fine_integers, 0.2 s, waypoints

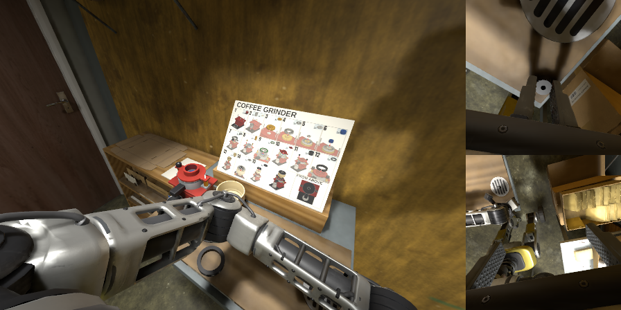R 301 -278 541, 0 0 -100, 0 -100 0, 110. L 284 -98 29, 0 0 -100, 36 -93 0, 19. Base. Camera 117 45 549, 72 43 -54, 51 -86 0
30131,-27802,54119,-31416,-4,1,11000,28363,-9832,2914,30866,5687,-64,1947,0,0,0

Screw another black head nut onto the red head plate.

30131,-27799,54119,-31417,-4,1,11000,28749,-8909,4264,30603,6960,-62,1169,0,0,0
